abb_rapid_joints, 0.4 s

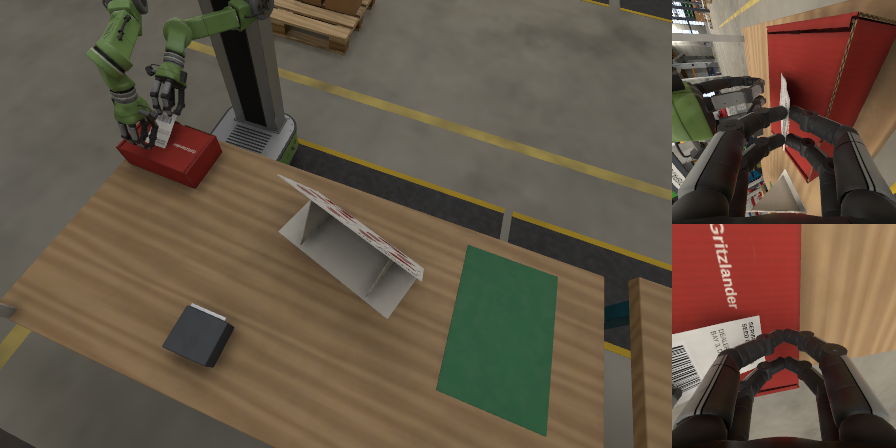R joints -32 54 22 24 28 -109 69, 658 110 925, 21 -1 -98, 98 -4 21, 0, tips 19 -5 145, 18 5 146, -18 5 146, -18 -5 145. L joints -25 -63 90 72 -22 -59 57, 536 110 936, 85 14 -50, -51 1 -86, 0, tips 18 11 145, 18 -4 143, -18 -6 144, -18 9 144. Torso joints 674. Base. Camera 1092 861 1716, -44 -12 -89, -35 94 4
T_ROB_R: MoveAbsJ [-31.6,53.9,21.8,23.7,27.8,-109.0,68.5], vmax, fine, tool0;
T_ROB_R: g_MoveTo 0.0;
T_ROB_R: Set_thumb [18.7,-5.0,145.0];
T_ROB_R: Set_index [18.4,5.0,146.5];
T_ROB_R: Set_middle [-18.4,5.4,146.0];
T_ROB_R: Set_ring [-18.4,-4.7,145.4];
T_ROB_L: MoveAbsJ [-25.1,-63.3,90.2,71.8,-22.5,-59.5,56.6], vmax, fine, tool0;
T_ROB_L: g_MoveTo 0.0;
T_ROB_L: Set_thumb [18.4,10.7,144.5];
T_ROB_L: Set_index [18.4,-4.1,143.5];
T_ROB_L: Set_middle [-18.4,-5.6,143.9];
T_ROB_L: Set_ring [-18.4,8.5,144.2];
Set_torso [674.0];
Set_base [0.0,0.0,0.0];

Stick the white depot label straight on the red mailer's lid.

T_ROB_R: MoveAbsJ [-31.6,54.4,21.8,23.4,27.9,-109.3,68.6], vmax, fine, tool0;
T_ROB_R: Set_thumb [18.7,-0.2,142.2];
T_ROB_R: Set_index [18.4,-8.0,140.5];
T_ROB_R: Set_middle [-18.4,-6.4,140.2];
T_ROB_R: Set_ring [-18.4,5.4,140.6];
T_ROB_L: MoveAbsJ [-24.9,-63.2,90.3,71.8,-22.3,-59.4,56.4], vmax, fine, tool0;
T_ROB_L: Set_thumb [18.4,5.3,143.4];
T_ROB_L: Set_index [18.4,3.3,140.3];
T_ROB_L: Set_middle [-18.4,4.1,140.7];
T_ROB_L: Set_ring [-18.4,1.4,142.1];
Set_base [0.1,0.1,0.0];
